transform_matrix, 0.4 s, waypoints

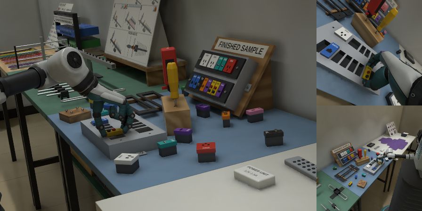R 358 -384 55, -1 -1 -100, 94 -35 0, 40, tips 14 19 124, 24 74 125, 7 74 125, -10 43 56, -22 42 51. Base. Camera -455 -1461 455, 65 72 -25, 72 -69 -10
matrix: 0.353 0.936 -0.007 0.358 0.936 -0.353 -0.006 -0.384 -0.008 -0.004 -1.000 0.055; gripper: 0.040; thumb: 0.014 0.019 0.124; index: 0.024 0.074 0.125; middle: 0.007 0.074 0.125; ring: -0.010 0.043 0.056; little: -0.022 0.042 0.051
base: 0.000 0.000 0.000

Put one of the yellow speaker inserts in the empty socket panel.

matrix: 0.353 0.936 -0.007 0.358 0.936 -0.353 -0.006 -0.383 -0.008 -0.005 -1.000 0.056; gripper: 0.043; thumb: 0.014 0.016 0.125; index: 0.024 0.076 0.125; middle: 0.007 0.076 0.125
base: 0.000 0.000 -0.001
